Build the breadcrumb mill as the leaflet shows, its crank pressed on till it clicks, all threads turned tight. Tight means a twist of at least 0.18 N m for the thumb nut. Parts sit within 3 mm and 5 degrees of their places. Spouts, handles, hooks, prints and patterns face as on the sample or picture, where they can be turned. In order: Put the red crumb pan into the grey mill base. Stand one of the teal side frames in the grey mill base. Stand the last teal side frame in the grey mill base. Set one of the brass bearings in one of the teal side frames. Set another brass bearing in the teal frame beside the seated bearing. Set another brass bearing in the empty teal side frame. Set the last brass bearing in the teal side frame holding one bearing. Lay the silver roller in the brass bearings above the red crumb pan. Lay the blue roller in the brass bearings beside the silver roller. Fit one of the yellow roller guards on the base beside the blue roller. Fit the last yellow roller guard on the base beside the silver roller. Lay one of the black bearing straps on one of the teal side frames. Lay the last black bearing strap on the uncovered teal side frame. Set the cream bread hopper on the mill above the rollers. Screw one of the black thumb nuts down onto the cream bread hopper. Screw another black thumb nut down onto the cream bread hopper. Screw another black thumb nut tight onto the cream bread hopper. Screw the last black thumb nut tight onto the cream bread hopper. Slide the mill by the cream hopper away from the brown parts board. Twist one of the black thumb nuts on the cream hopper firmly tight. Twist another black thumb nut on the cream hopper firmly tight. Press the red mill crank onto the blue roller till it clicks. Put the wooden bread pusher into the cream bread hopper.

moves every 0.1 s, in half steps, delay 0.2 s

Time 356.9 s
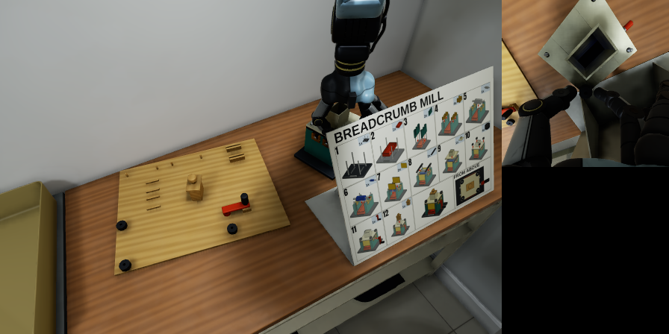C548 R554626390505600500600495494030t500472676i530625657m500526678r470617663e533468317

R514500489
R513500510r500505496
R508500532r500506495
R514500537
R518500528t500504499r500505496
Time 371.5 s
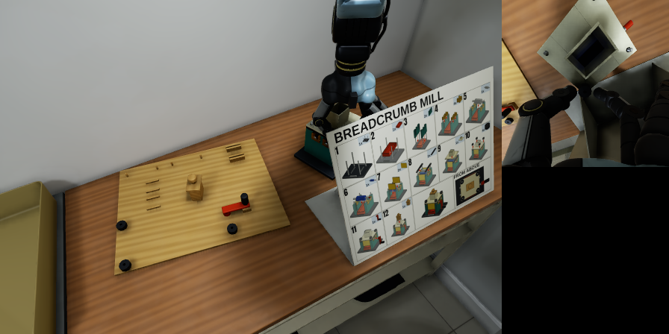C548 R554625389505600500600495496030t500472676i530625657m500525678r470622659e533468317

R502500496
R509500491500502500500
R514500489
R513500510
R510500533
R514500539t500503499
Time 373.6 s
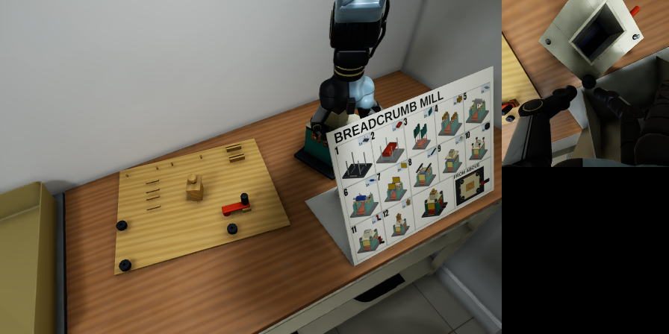C548 R553625385505600500600495494029t500472676i530625657m500525678r470622659e533467315

R513500539
R518500528t500503499
R503500517t500504499
R482500507e485508495
R468500493e479502484
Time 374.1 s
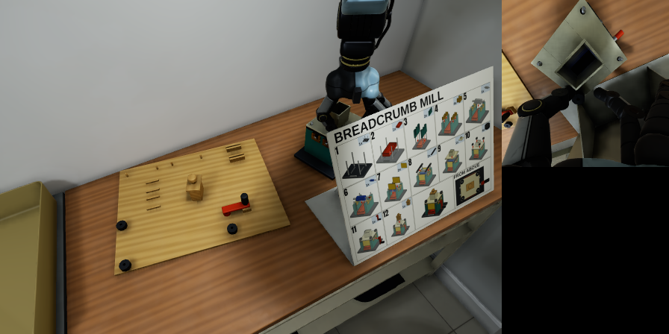C548 R558626394505600499600495494033t500470677i530625657m500526678r470622659e535470320

R466498478t500500499e481494479
R479498464t500499500e491486476
R490500458e498484475
R488502462m500497500e496486479
R483500473e492492483
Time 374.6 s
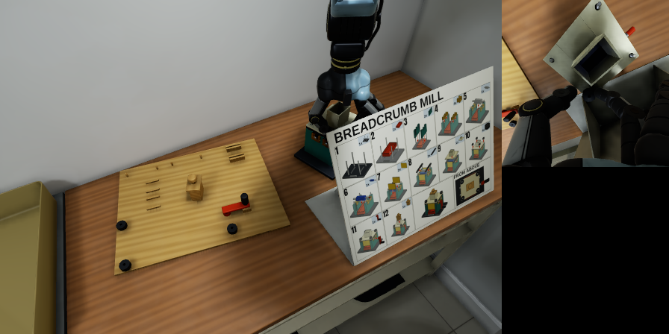C548 R552625391505600500600495494032t500473675i530625657m500528678r470622659e531469317

R500500489m500495499
R521500503
R526500520m500499499
R517500531500498500500m500501500
R507500523500486500500
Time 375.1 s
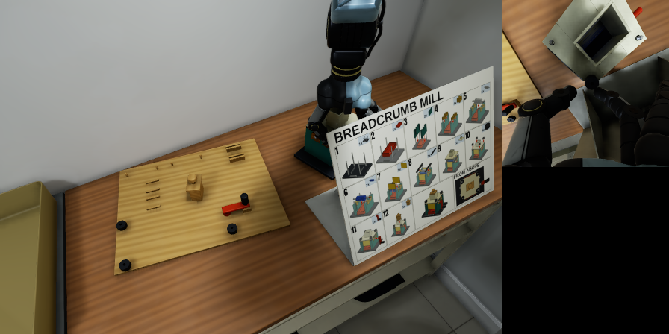C548 R551626386505600500600495494029t500472676i530625657m500525678r470622659e531467314

R503500508500474500500
R503498499500468500500
R500498500500466500500
R500500500500466500500
R501500498500468500500
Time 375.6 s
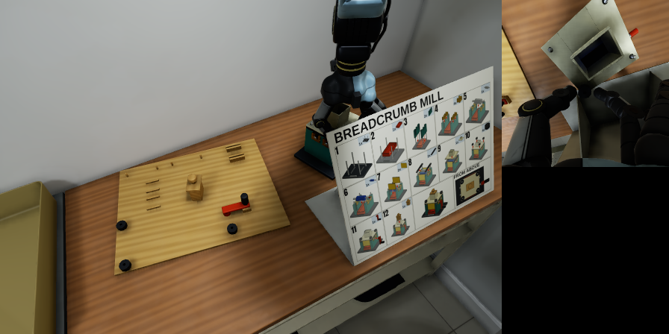C548 R554626390505600500599495511030t500472676i530625657m500525678r470622659e535467317

R500500500500480500500
R500500500
hold
hold
Rt500501500m500499500r500502498
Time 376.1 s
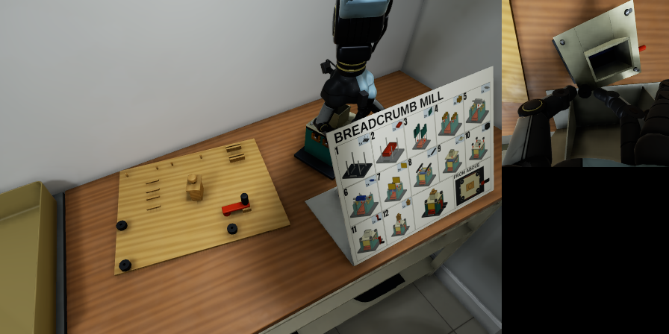C548 R554626390505600501595495532030t500472676i530625657m500525678r470622659e538466318

Rt500505500m500496500
hold
Rt500505500m500496500
Rt500499500m500496500
Rt500499500m500496500
Rt500501500m500499500
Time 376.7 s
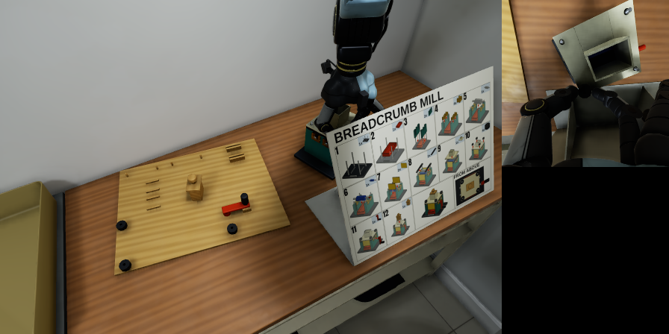C548 R554626390505600501595495532023t500475676i530625657m500522678r470621660e538466318

Rt500511497i500498502m500488496r500501499
Rt500520493i500494505m500476489r500498502
Rt500525489i500493506m500467483r500494505
Ri500492506r500492506
Rt500524490i500492506m500467484r500492506
Ri500492506r500493505
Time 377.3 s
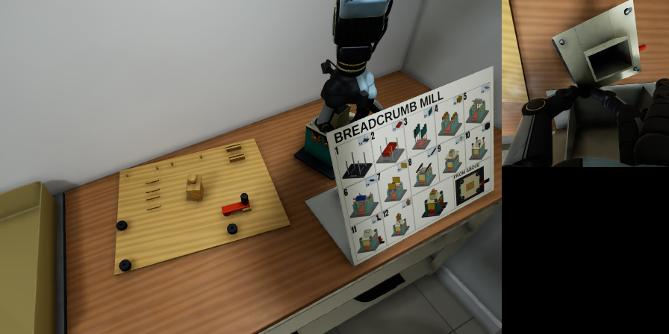C548 R554626390505600501595495532018t500478676i530620661m500519677r470619662e538466318

Ri500492505r500493505
Ri500492505r500494504
R502500501500502500500i500492505r500496502
R502500501500514500500i500492505r500499500
R502500501502528501500i500492504r500499501
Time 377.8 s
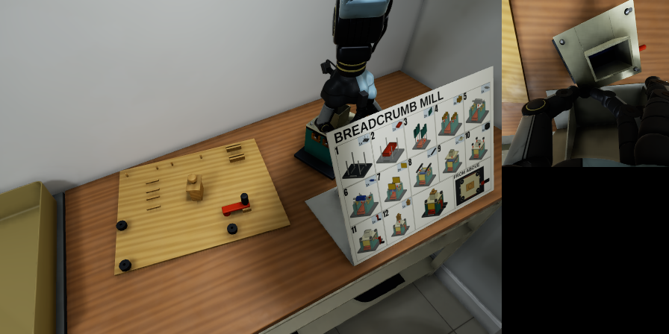C548 R554626390505600501595495532017t500478675i530608670m500519677r470608670e538466318

R500500500502536501500i500495502r500495503
R500500500500536500500i500497501r500495503
R500500500500536500500i500496502r500500499
R502500501500536500500r500500499
R502500501500536500500r500499500
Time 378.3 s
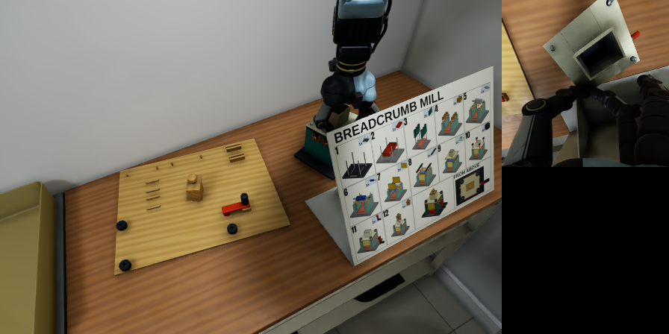C548 R554626390505600501600495508017t500478675i530598675m500519677r470602674e535467317

R502500501500536500500r500494503
R500500500500536500500
R500500500500534500500
R500500500500534500500r500496501
R500500500500536500500
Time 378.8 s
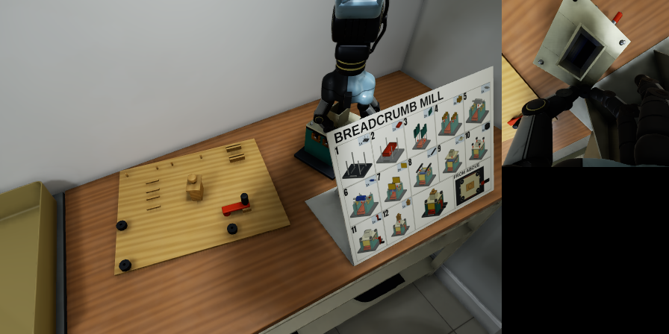C548 R554626390505600499596495474017t500478675i530595677m500518677r470599675e529470316

R501500498500536500500
R501500498500534500500
R502500501500534500500
R501500498500536500500
R501500498500536500500
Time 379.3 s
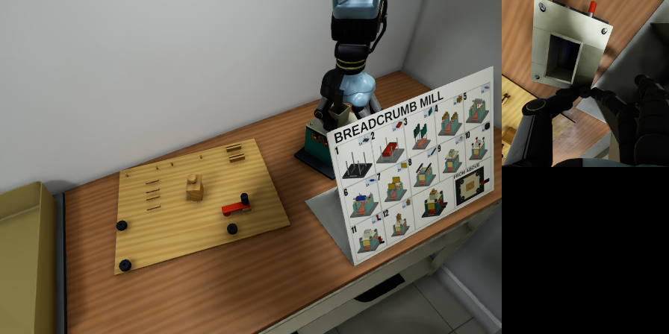C548 R554626390505600497583495444017t500478675i530595677m500519677r470595676e525473316

R501500498499534502500
R501500498499534502500
R501500498500532500500e482514496
R501500498500520500500
hold
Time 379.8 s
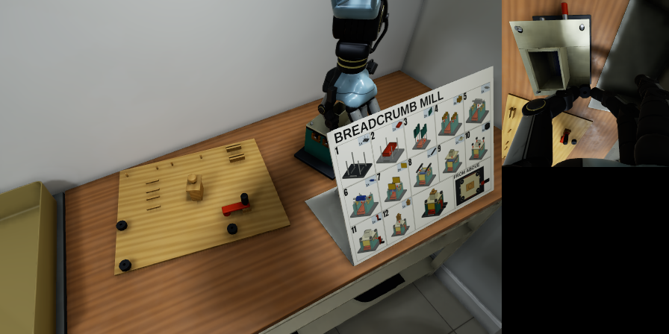C548 R554626390503600496557495418017t500478675i530595677m500519677r470595676e520477315

hold
hold
Rt500512496m500482493
Rt500499500m500499500
Rm500501500
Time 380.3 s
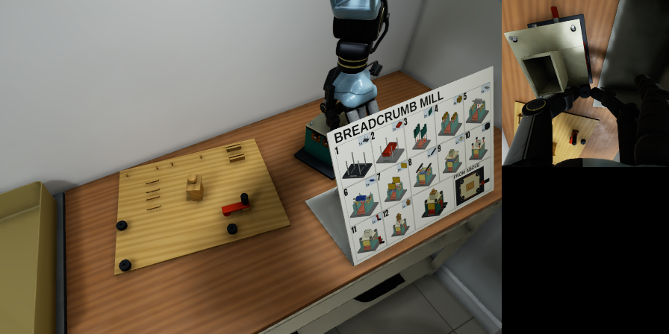C548 R554626390502600495552495415018t500478676i530595677m500519677r470595676e520477315

hold
R500500500t500500499m500501500
Ri500502499m500501500r500502499
Rt500497500m500504500
Rt500497500m500504500
Rt500497500m500503500
Rt500499500i500510495r500510495
Ri500517490m500501500r500515492
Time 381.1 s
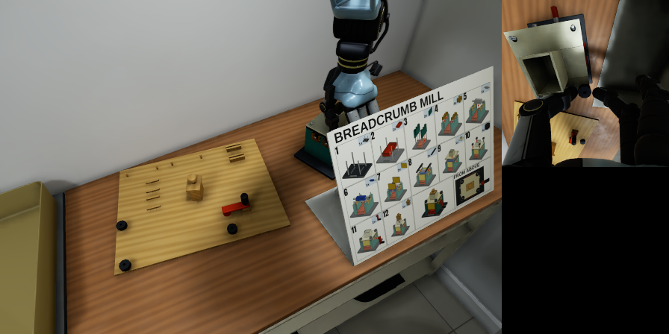C548 R554626390502600495553495415027t500473676i530596676m500524678r470596675e520477315

Ri500520487r500521487
R500500500500498500500i500516489r500518488
R500500500500492500500i500513490r500513490
R500500500501482498500r500508494
R500500500501470498500i500505496
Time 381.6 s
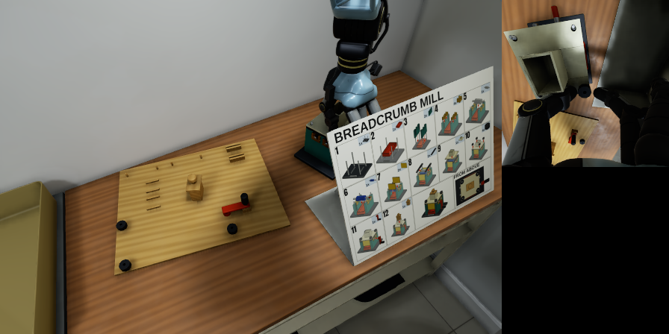C548 R554626390502600495554495416029t500472676i530618663m500525678r470618662e520477315

R500500500500458500500
R500498500500446500500i500501499r500501499
R500498500500440500500
R501500498500436500500
R500500500500440500500i500503497
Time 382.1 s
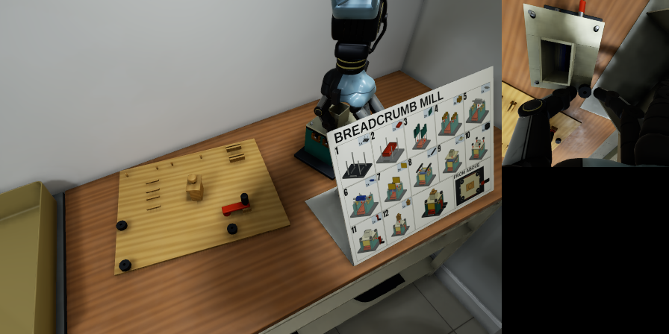C548 R554626390505600497584495447029t500472676i530623659m500525678r470624657e525473315

R500498500500448500500
R498498499500458500500
R498500499500470500500
R500500500502480501500
R500500500500488500500i500504496
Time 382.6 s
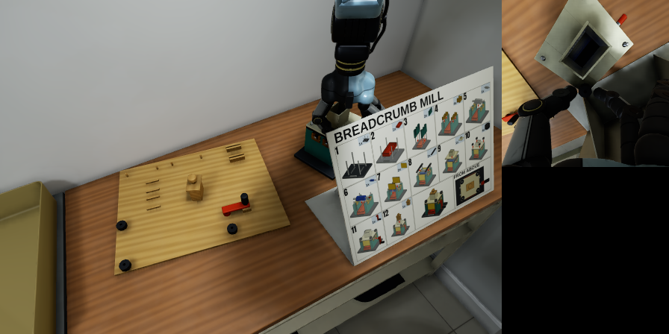C548 R554625390505600499599495487029t500472676i530622660m500525678r470625657e531469316

R503500499500494500500
hold
Ri500503497
R500498500
Ri500503497
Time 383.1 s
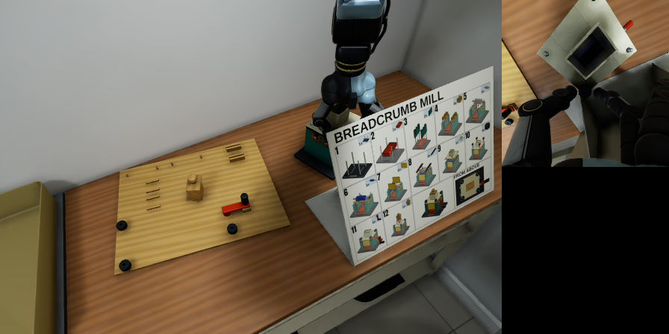C548 R554626390505600500600495495029t500472676i530621660m500525678r470625657e533468317

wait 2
R501500498i500503497
R502500495
R509500489498500499500
R514500489i500503497
R511500509
R508500532t500501500i500503497
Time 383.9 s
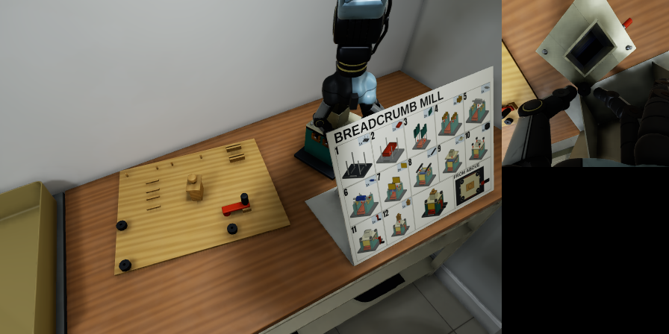C548 R554626388505600500600495495029t500472676i530620661m500525678r470625657e533468316

R514500539i500503497
R519502530t500504499i500503497
R505500518i500507494
R484500506
R468500493t500504499i500507494
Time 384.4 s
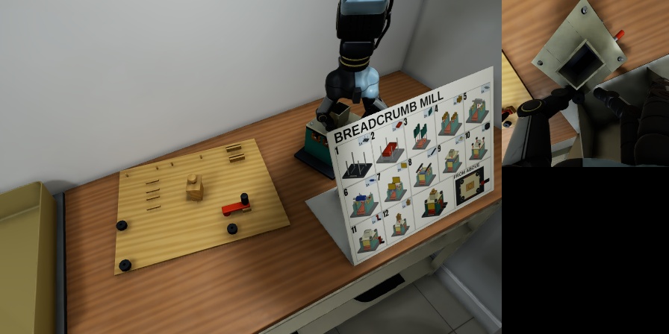C548 R557626394505600499600494495032t500469676i530617663m500525678r470625657e534470320

R466500478t500501500
R478498466t500499500
R489498460
R486500461
R482500470
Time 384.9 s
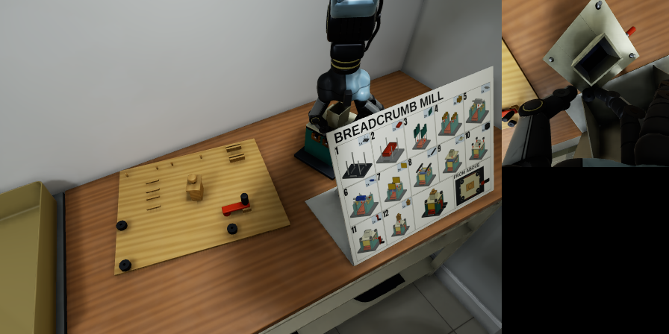C548 R552626391506600500600494495032t500473675i530625657m500528679r470625657e531469317

R498500484m500496499
R518500495
R534500508m500499500e510502511
R535500520
R522502534m500501500
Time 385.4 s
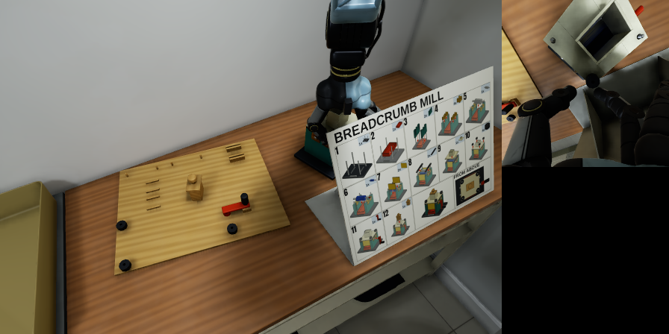C548 R551625385506600500600494495030t500472676i530625657m500525678r470625657e531467313

R510500542
R514500539t500502500
R519500530
R503500517t500504500
R484498506
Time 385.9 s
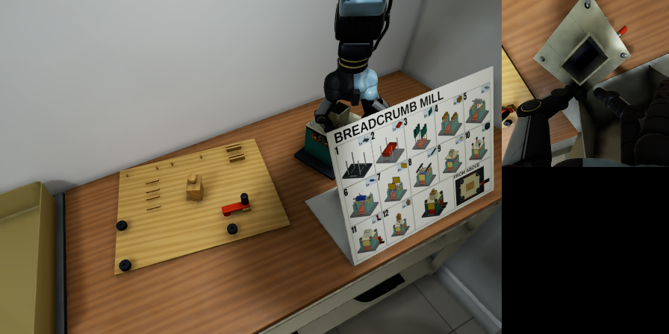C548 R556626393505600499600494495033t500469676i530625657m500526678r470625657e533470319

R469500491
R466500478t500501500
R476500465t500499500
R489498460
R488500462m500497500
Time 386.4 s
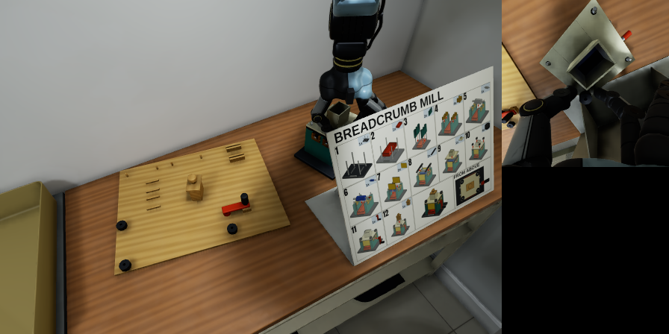C548 R552626393506600499600494495029t500473676i530625657m500526678r470625657e531470318

R482500470
R496500483m500496500
R518500495m500496500
R534500508m500499500
R534500522
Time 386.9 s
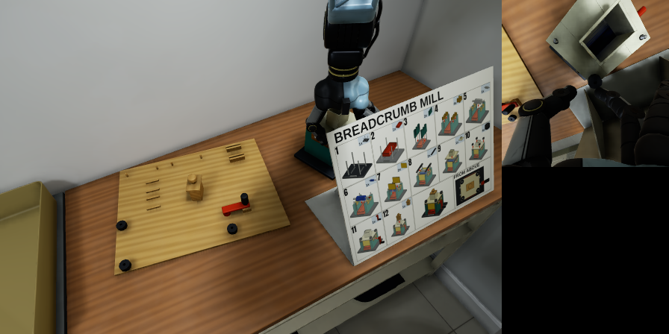C548 R549626385506600500600494495031t500472676i530625657m500526678r470625657e530467313

R524500535m500501500
R513500541
R514500539
R518500530t500504499
R503500517t500504499
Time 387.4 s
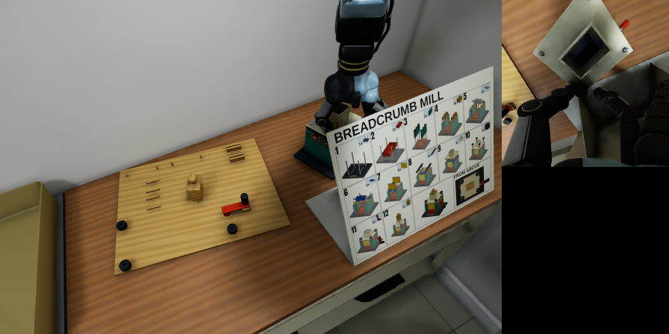C548 R556626391505600499600495495033t500469677i530625657m500525678r470625657e533469318

R484498506t500505499
R468500493
R466500478t500501500
R476500465t500499500
R490498458
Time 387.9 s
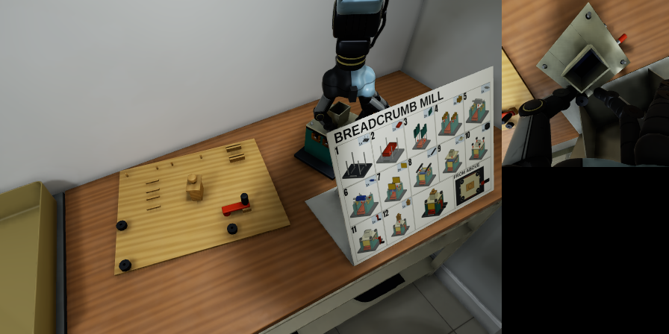C548 R553626394506600499600494495029t500473676i530625657m500525678r470625657e531470318

R488500462m500497499
R482500470
R499500488m500496499
R520500504m500496499
R526500520m500499500
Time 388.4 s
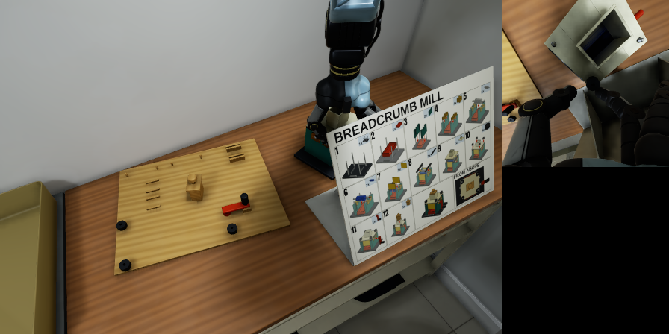C548 R550626385506600500600494495032t500472676i530625657m500528679r470625657e530467313

R518500530500498500500
R507500523500486500500m500501500
R505500509500474500500
R504500500500468500500
R501500498500466500500
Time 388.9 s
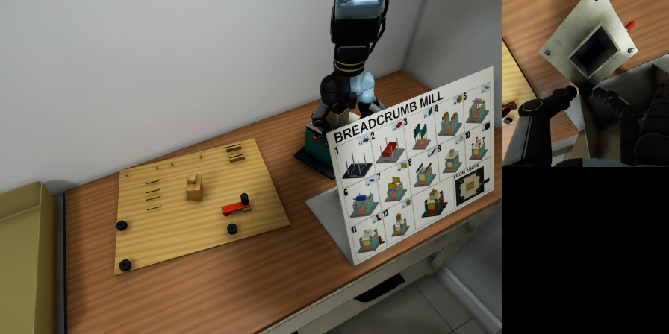C548 R553626390506600500600494499030t500472676i530625657m500525678r470625657e533468317

R498500499500466500500
R500500500500468500500
R500498500500482500500
R500498500500494500500
R500500500
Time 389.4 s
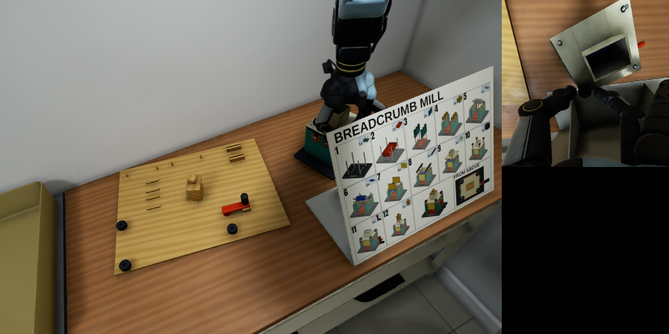C548 R554626390505600501595494530030t500472676i530625657m500526678r470625657e538466318

hold
Rt500502500m500498500
Rt500505500m500495500
hold
Rt500505500m500495500
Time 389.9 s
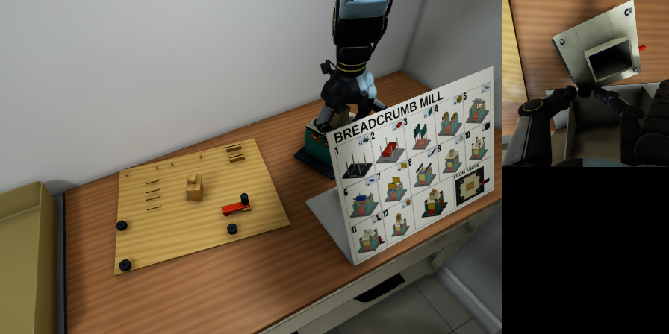C548 R554626390505600501594494533029t500473676i530625657m500525678r470625657e538466318

Rt500500499m500495500
Rt500501500m500499500
Rt500510497i500498502m500487495r500496503
Rt500519493i500495505m500474488r500493506
Rt500525489i500491508m500466482r500493506
Ri500491507m500467483r500492506
Rt500524490i500492506m500466483r500492506
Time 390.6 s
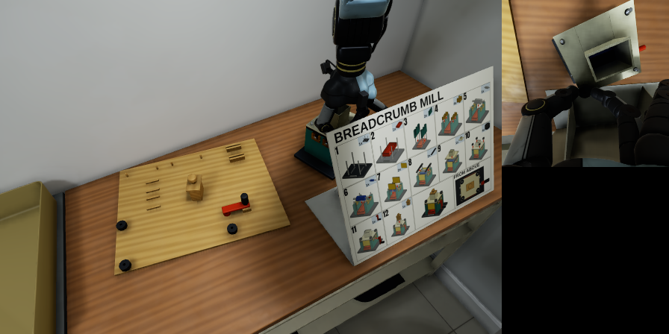C548 R554626390505600501594494532019t500477676i530623659m500519678r470622659e538466318

Ri500492506r500492506
Rt500523490i500492505r500492505
R500498500500502500500i500492505r500492505
R500498500500514500500r500492505
R500498500500528500500i500494504r500492505
